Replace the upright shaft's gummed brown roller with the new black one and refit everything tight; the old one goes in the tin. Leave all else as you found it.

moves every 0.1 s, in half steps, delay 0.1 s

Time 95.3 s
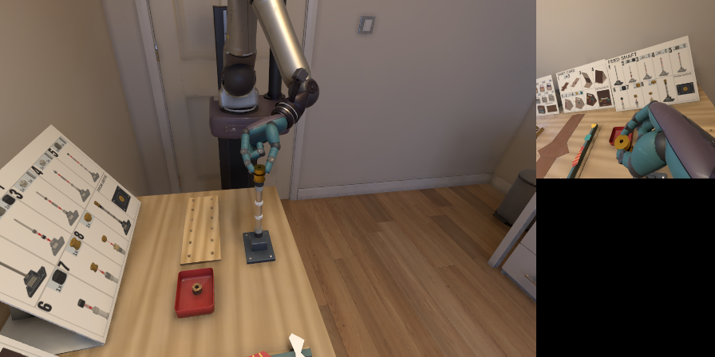C533 R498574375502558418400501498008t511532623i516564626m507545562r490543556l478542551e487476457

Rt512537482
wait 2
Rt507520493i503477491
R494500503t499500500i500499500
Rt500498500i500502500
R496498504t500496500i500504500
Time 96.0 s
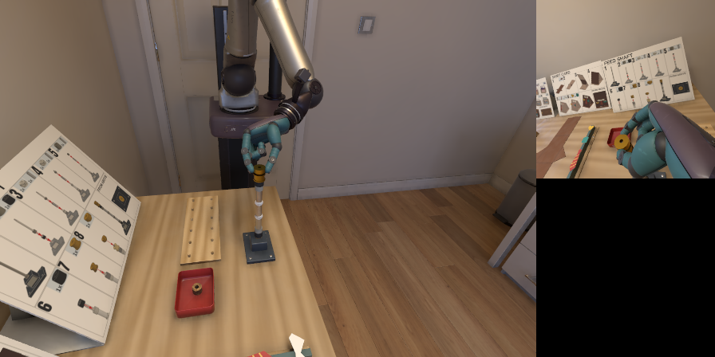C533 R498574375501558418400501500012t511528623i516566626m507545562r490543556l478542551e488477456

R496492507t501491500i500510499m500499503r500499502l500499501
R497486514t503486500i499512499m500499506r500496504l501498505
R498472527501500501500t504488501r500499505l500499503
R500460538504500502500t503494501i499504500m499500506r500499503l501499506
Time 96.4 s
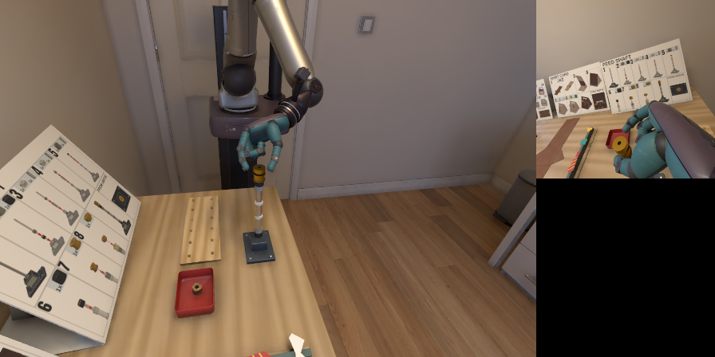C533 R498572377500558418400500500029t513517624i516577625m507544567r490541559l478540554e487476458

R500446552507500502500t501499501m499500506r500501505l501499504
R498434562508500500500i500499500
R498430568510500499500m500499503l500500502
R498430568510500499500r500500502l500500501
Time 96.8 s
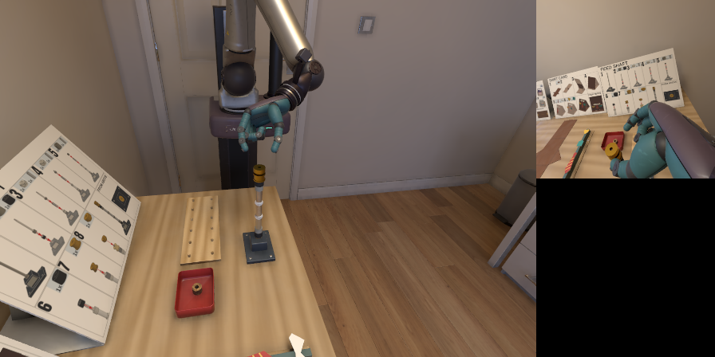C533 R498561388500562421400500500030t514515625i515577625m506544574r490541564l479539559e483471472

R498438559
R499450551506500500500r500499501
R498468532t501501500r500499501
hold
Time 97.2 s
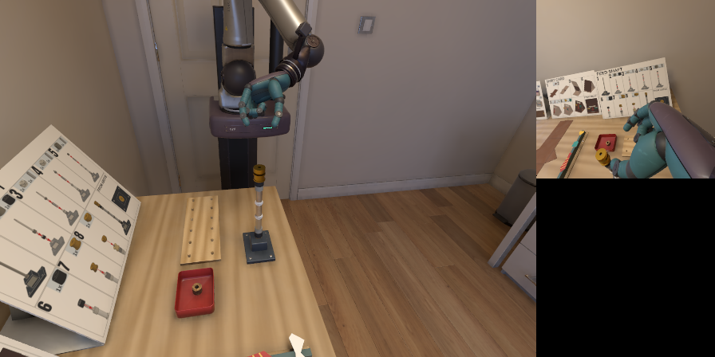C533 R498554395500564423400500500030t515516625i515577625m506543574r490541565l479539559e479468485

hold
R499498501
hold
hold
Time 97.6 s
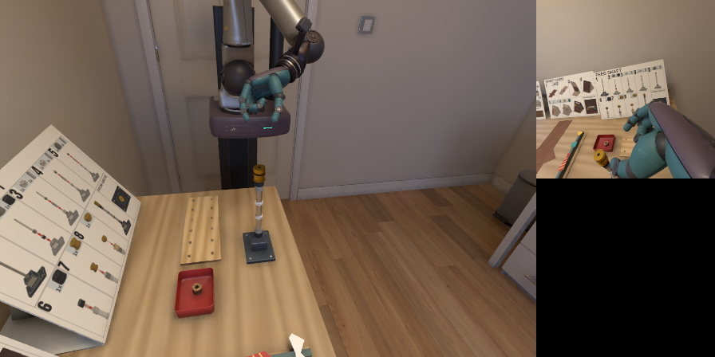C533 R498553395500564423400500500029t515516625i515577625m506543574r490540566l479539559e478468486

hold
hold
hold
hold
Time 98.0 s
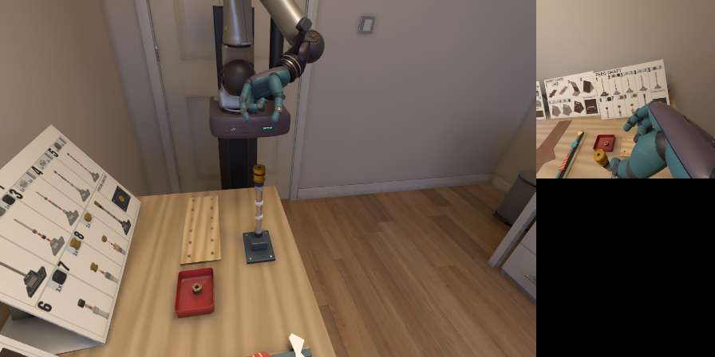C533 R498553395500564423400500500029t515516625i515577625m506543574r490540566l479539559e478468486

hold
hold
hold
hold
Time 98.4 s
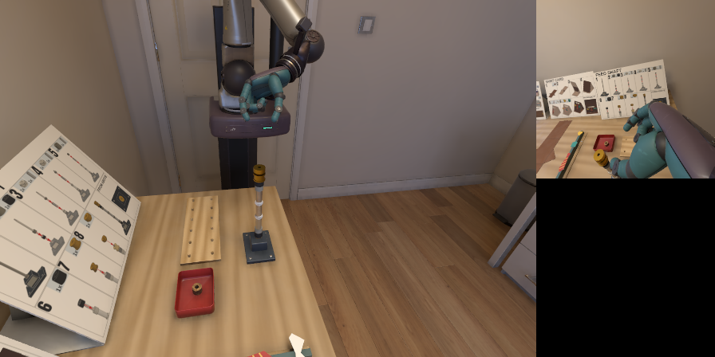C533 R498553395500564423400500500029t515516625i515577625m506543574r490540566l479539559e478468486

done
